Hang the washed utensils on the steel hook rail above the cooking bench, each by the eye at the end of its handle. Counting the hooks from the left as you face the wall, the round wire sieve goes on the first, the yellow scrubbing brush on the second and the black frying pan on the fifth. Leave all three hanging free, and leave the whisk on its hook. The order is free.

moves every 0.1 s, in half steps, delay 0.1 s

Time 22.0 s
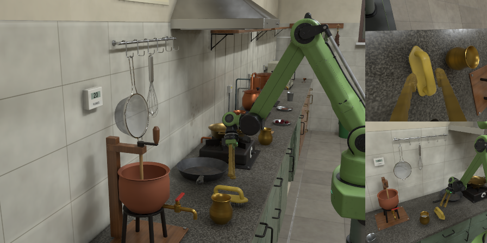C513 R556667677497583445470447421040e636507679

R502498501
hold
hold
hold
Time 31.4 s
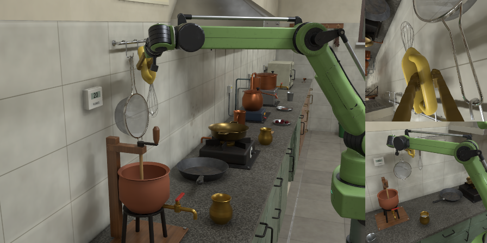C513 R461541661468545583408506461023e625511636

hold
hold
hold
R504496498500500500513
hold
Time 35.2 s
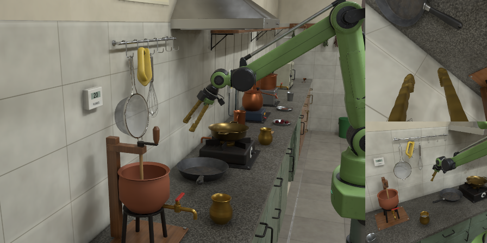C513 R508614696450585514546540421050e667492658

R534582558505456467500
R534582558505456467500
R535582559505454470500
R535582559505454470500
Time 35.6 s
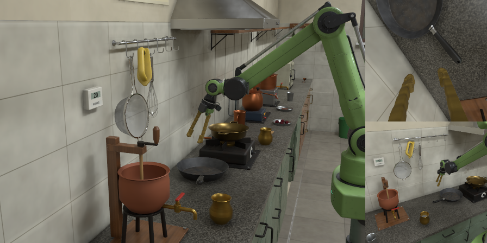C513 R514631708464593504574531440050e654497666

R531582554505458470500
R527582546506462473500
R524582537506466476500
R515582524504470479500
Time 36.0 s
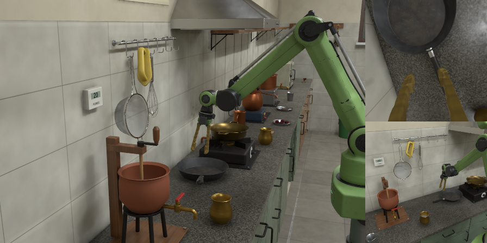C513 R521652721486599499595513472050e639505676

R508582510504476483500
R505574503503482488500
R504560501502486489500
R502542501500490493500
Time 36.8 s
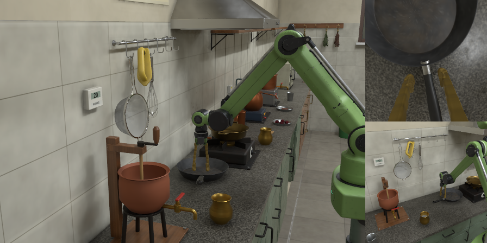C513 R523675723500600500600500493050e620518683

hold
hold
hold
R500498500
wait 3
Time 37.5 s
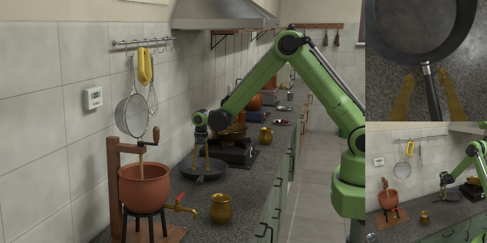C513 R522675723500600500600500493050e620518683

R502506501
R502516501
R502530501
R502540501500502500500
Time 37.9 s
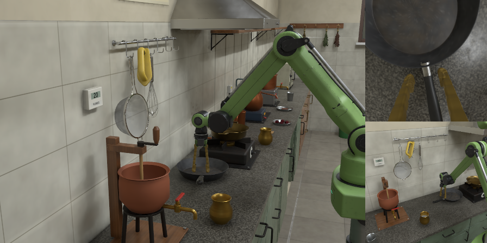C513 R522678723500600500600500493050e619519684

R502546504
R502544504
R502534501
R503522499
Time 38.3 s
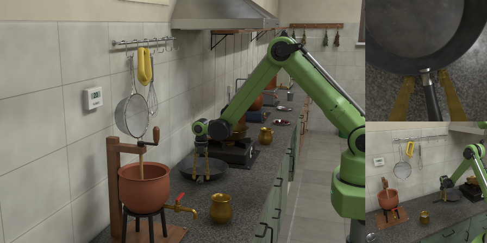C513 R523687724500600500600500492050e614525686

R503508499
hold
hold
R501498498500500500460
R501498498500500500460
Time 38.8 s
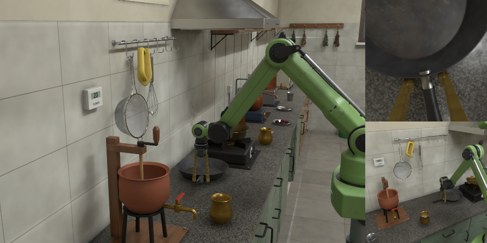C513 R523690724500600500600500492050e612527687

R500498500500500500460
R502498501500500500460
R503498499500500500464
hold
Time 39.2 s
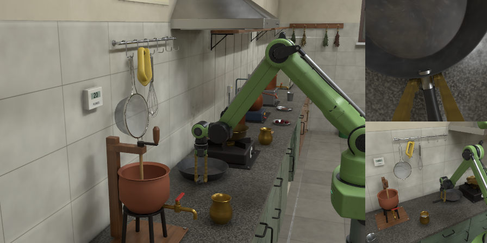C513 R523690724500600500600500492023e612527687

hold
hold
hold
hold
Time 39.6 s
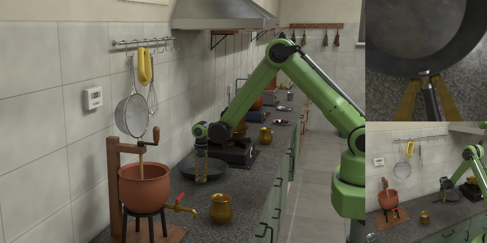C513 R523690724500600500600500492018e612527687

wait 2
R502488501
R501478503
R502462504
R503448507
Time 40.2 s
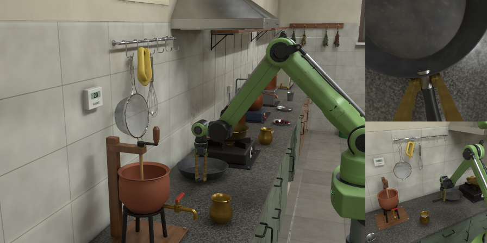C513 R523688724500600500600500492018e613526687

R503434507
R503424509
R504418512
R504414519
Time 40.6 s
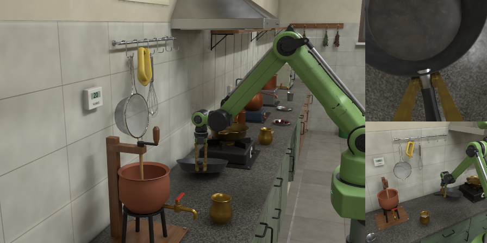C513 R523674726500600497600500492018e620519685

R504410519
R504408519
R506408520
R506410520
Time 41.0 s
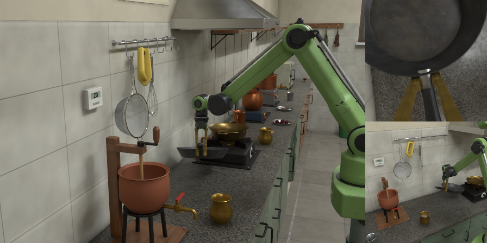C513 R523656730500600497600500492018e629512683

R504416519
R503424517
R504442512
R504462508
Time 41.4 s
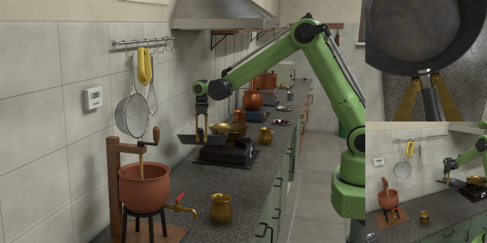C513 R523639734500600498600500492018e637507681

R502480504
R502488501
hold
R503492499510500499500
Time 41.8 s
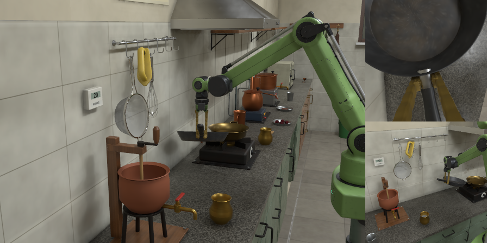C513 R523636735500600497600500492018e639506680

hold
R503494499510500499500
hold
hold
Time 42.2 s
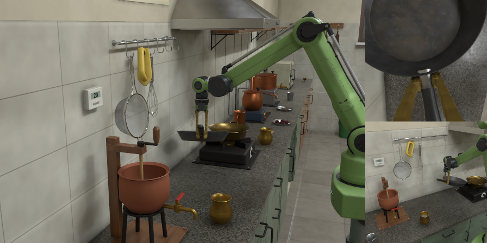C513 R523637735500600500600500492018e639506680

R501480496
R501466491
R501448484507502500500
R503436478507506500500
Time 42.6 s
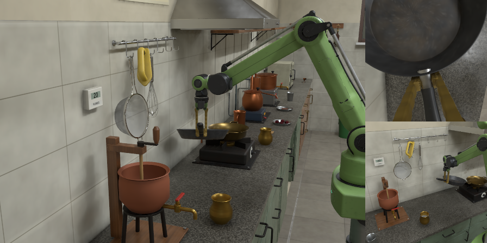C513 R523633734500600500600500491018e640505679

R505426477507514500500
R507422478506520502500
R513428484506528502500
R517434489506534502500
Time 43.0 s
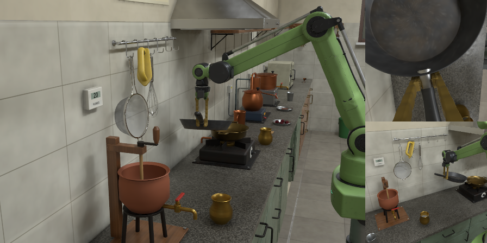C513 R523620729500600501598500482018e647501674

R517438492504536501500
R517438492504536501500
R518438490506536502500
R520438492506536502500
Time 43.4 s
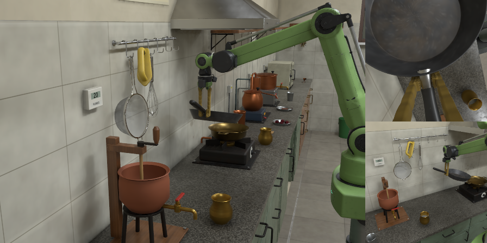C513 R527606727499600500588501453018e654497670

R520438492504536501500
R519440493506538499500
R517438492506538499500
R518438490504536498500
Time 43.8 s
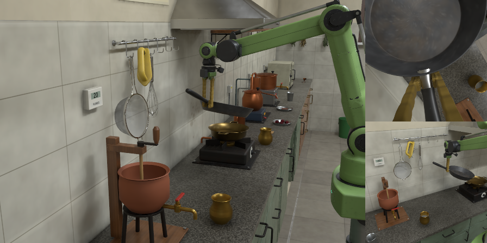C513 R530594725498600501571502429019e661495667

R517438492504536498500
R513438494504536498500
R510436495504536498500
R508436496504536498500
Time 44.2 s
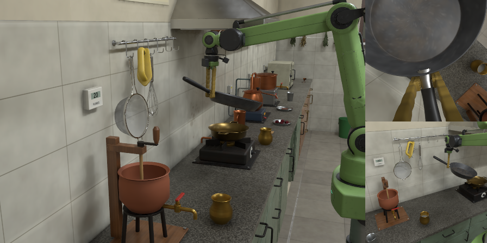C513 R533581724497600501548502412019e667493664

R505436496504536498500
R505434496504536498500
R505434496503536499500
R506434494501536498500
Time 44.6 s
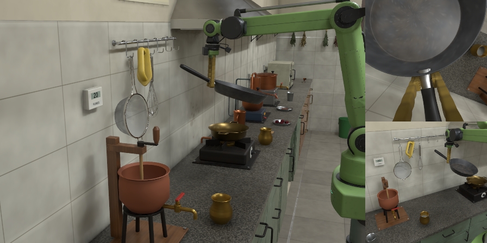C513 R533568723496600502522503402019e670492663

R506436494502538497500
R505436496502538497500
R505434496502536497500
R505436496501534496500
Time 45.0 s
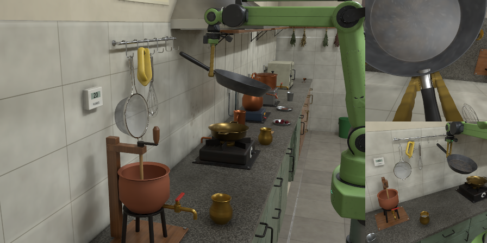C513 R534555722496600503493503400019e672492662

R498442499501532496500
R490450501499528497500
R480462506499520497500
R472474510501512496500
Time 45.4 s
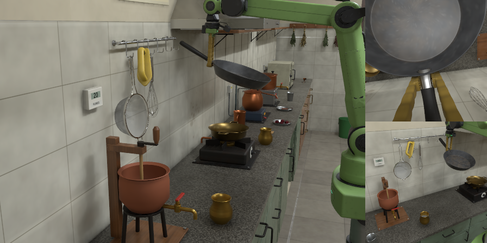C513 R532545722496600504470503405019e670492662

R466484511
R466488511498502496500
R477492509
R487494506
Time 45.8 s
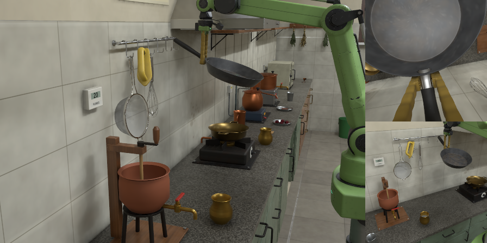C513 R524543725496600505466503406019e662494666

R496492502
hold
R503492499496500492500
R504490498494500491500
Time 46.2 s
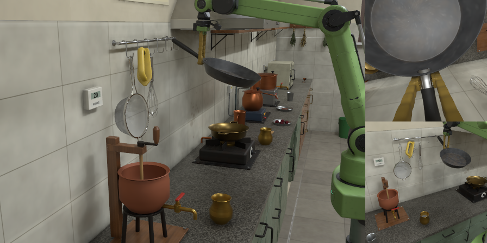C513 R522543725495600505466503406019e660495667

hold
hold
R507490497497500493500
R506492499496500492500
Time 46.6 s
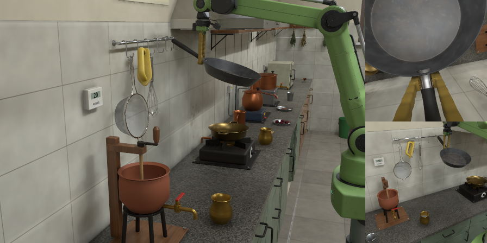C513 R522543725497600503466502406019e658495667

R503494499496500492500
R503494499496498492500
R504496498495498490500
R504500501493500488500
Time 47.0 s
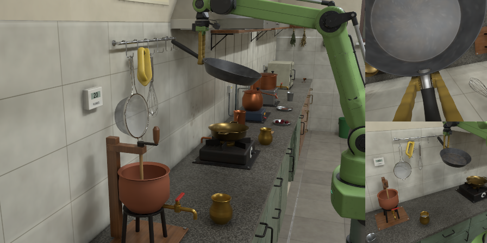C513 R522544725499600501467501406019e657496668

R503500499493500488500
R504498498495500490500
R504496498495500490500
hold
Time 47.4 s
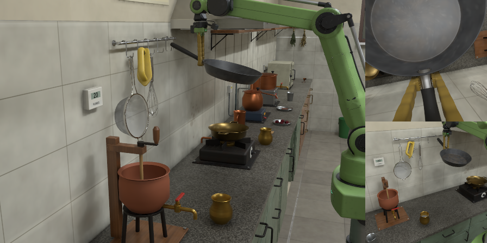C513 R522545725503600498467499406019e654497670

hold
hold
hold
hold
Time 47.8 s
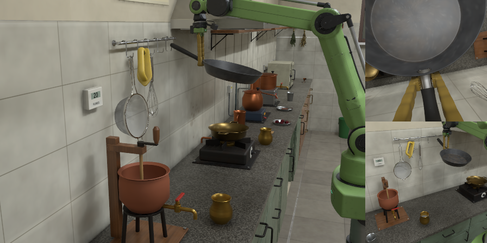C513 R522545725504600498467499406019e653498670

R506492499
hold
R506490499
hold
hold
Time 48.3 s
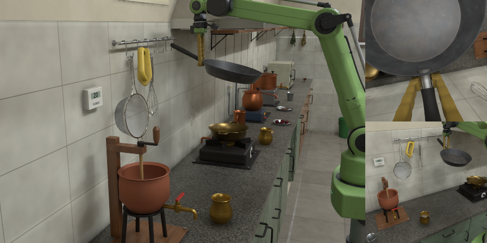C513 R523545725504600498467499406019e654497670

R504492498
R501494498
R499496497
R501500498
R501500498
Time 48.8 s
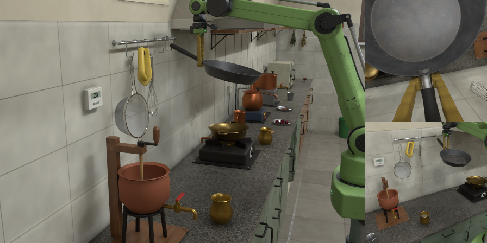C513 R522546725504600498467499406019e653498670

R500500500
R500502500
R502502501
R503498499
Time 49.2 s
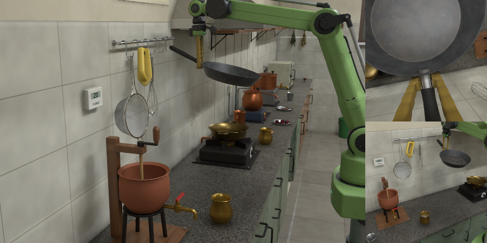C513 R521549725504600498467499406019e653498670

hold
hold
hold
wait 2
R502494501498500496500
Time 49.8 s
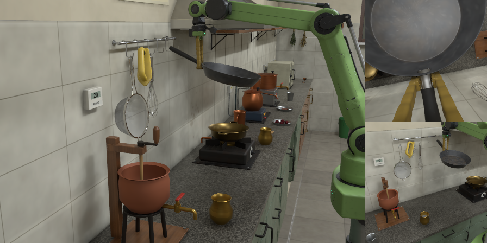C513 R521549725504600498467499406019e653498670

R499500502501500498500
R492510504504500505500
R485518505505500510500
R480524508506500516500
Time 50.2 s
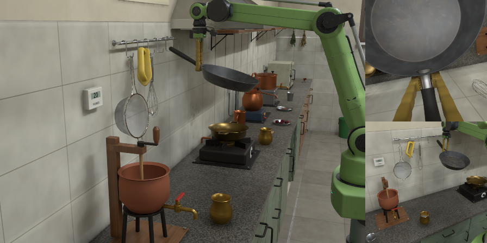C513 R519552726497600501467500406019e655497669

R476526511507500522500
R473526511509500523500
R472522510509500523500
R469520511509500523500
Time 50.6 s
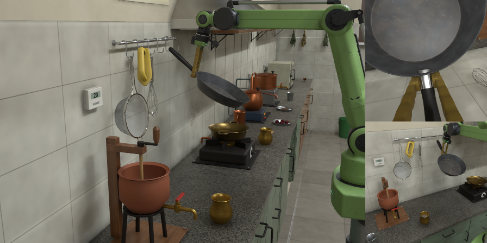C513 R514559728480598507467500406019e662494666

R469518511509500523500
R468516512507500522500
R466514511507500522500
R465512513507500522500
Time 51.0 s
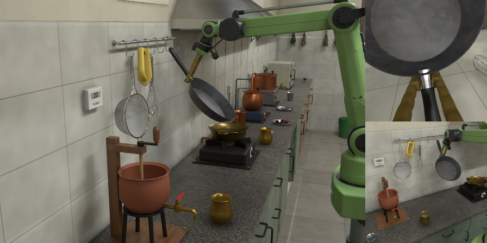C513 R505566731456589515467500406019e668493664

R462510514507500522500
R462508514507500522500
R453510517510500525500
R441516521510500525500
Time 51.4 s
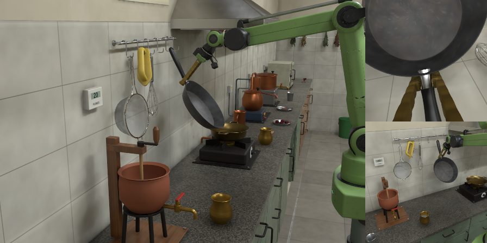C513 R500568733440577521467500406019e670492663

R425520527510500525500
R410526532510500525500
R394530538510500525500
R386530543507500522500
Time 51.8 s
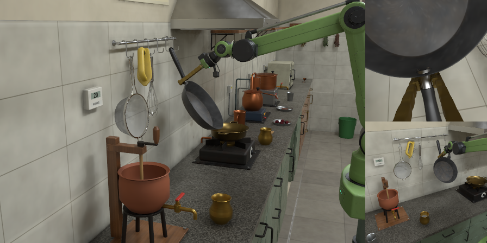C513 R498567734425561527467500406018e663494666

R474518507493498488500
R484510506498500492500
hold
hold
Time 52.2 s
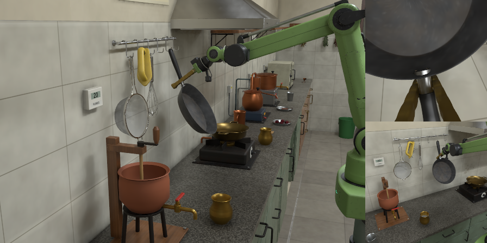C513 R488573738425561527467501406001e661495667

hold
R561464480
R520480494502500504500
R496488502501500506500
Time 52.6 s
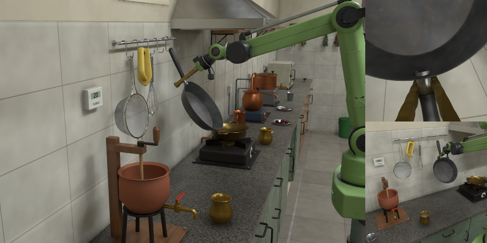C513 R492571736426561527466501406000e670492663

R496482502503500507500
R491482503503500509500
R478482507506500513500
R473478509505500515500
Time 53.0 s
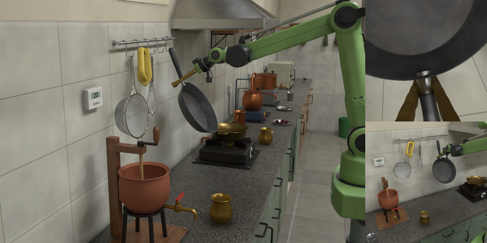C513 R489570738421553529466501406000e670492663

R475476510504500512500
R480476508504500508500
R490470505501500503500
R497472501498500499500
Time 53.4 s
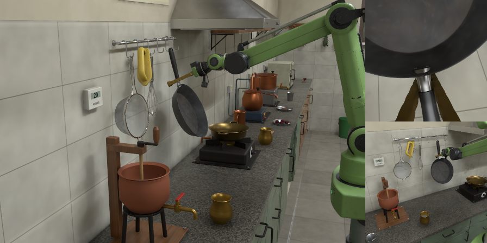C513 R483570740415542531466501406000e666493664

hold
hold
hold
R504482498
R501484498498500496500
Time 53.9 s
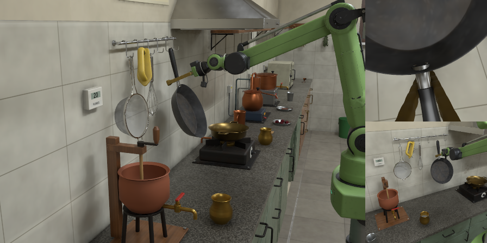C513 R483568740414540532466501406000e666493664

R497486501
R494488501498500499500
R493490503500500500500
R493490503500500500500
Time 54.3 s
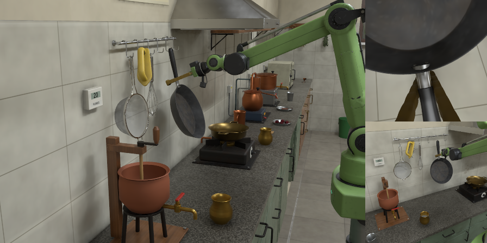C513 R481568740413538532466501406000e665493665

R493490503502500501500
R492490502501500503500
R492490502501500503500
R493490503501500503500
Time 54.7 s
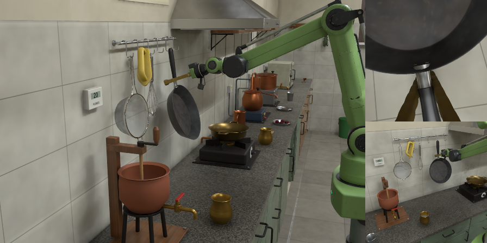C513 R479568741412533533466501406000e663494666

R494492501502498501500
R497492501500498500500
R500492500500500500500
hold
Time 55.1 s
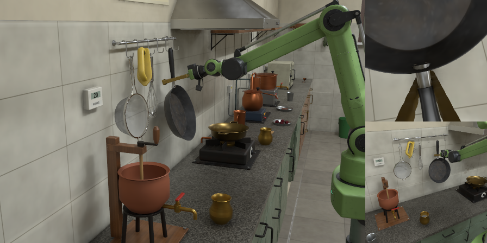C513 R477568742410529533466501406000e660495667

hold
hold
R503494499
R500496500
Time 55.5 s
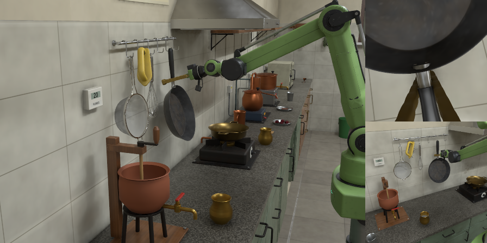C513 R477568742410529533466501406000e660495667

R499498502
R499498502
R500496500
hold
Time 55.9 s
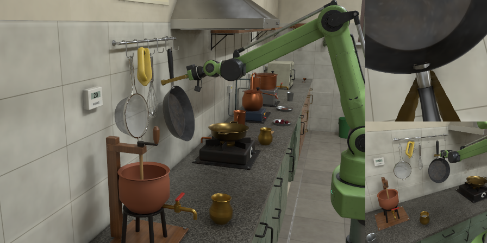C513 R476569742410529533466501406000e659495667

R503502499
R504502501500500500500
hold
R503498499
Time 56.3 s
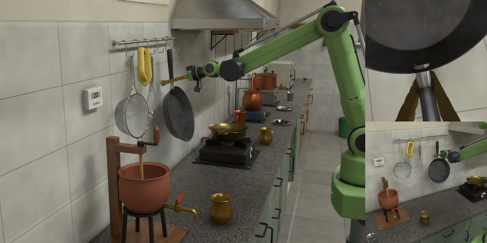C513 R475569742410529533466501406000e658495668

R503496499498500496500
hold
hold
hold
